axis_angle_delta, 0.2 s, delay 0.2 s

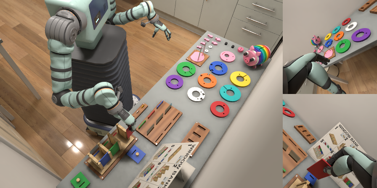R 357 -446 195, 5 -2 -100, 92 -39 5, 0, tips 12 33 105, 18 44 106, 4 46 105. L 342 216 139, 0 0 -100, -100 0 0, 81, tips 13 10 103, 18 -89 104, 3 -90 105. Base. Camera 535 -814 1023, -18 54 -82, 96 28 -3

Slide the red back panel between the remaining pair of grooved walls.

right position: -3.9 -2.0 0.2; rotation: 0.33 0.94 -0.04 0.6; thumb: 0.1 1.1 -0.4; index: -0.1 -0.8 -0.3; middle: 0.0 -0.2 -0.1
left position: -0.1 0.0 0.0
base: 0.0 0.0 0.0
